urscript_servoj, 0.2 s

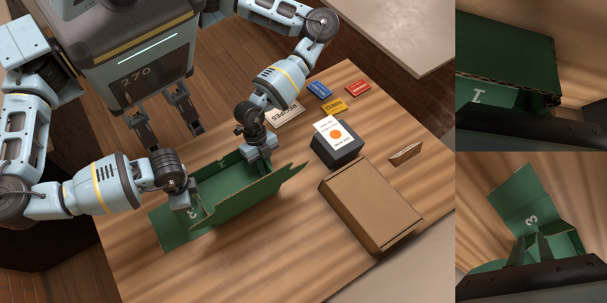R joints 110 35 -96 111 80 -82 12, 456 -124 884, 6 2 -100, -91 41 -5, 25. L joints 102 38 -108 118 36 -69 91, 490 140 809, 52 -5 -86, 8 100 -1, 13. Torso joints 425. Base. Camera 765 -144 1668, -42 23 -88, 57 82 -6
servoj([1.9124, 0.6057, -1.6692, 1.9360, 1.3956, -1.4301, 0.2042]) # right
rq_move(198) # right
servoj([1.7864, 0.6681, -1.8871, 2.0563, 0.6240, -1.2092, 1.5913]) # left
rq_move(225) # left
set_torso([0.425])
set_base([0.000, 0.000, 0.0000])

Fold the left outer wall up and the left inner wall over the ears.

servoj([1.8901, 0.6544, -1.6383, 1.9360, 1.4130, -1.4464, 0.4478]) # right
rq_move(189) # right
servoj([1.7710, 0.6646, -1.8946, 2.0440, 0.5791, -1.2131, 1.6078]) # left
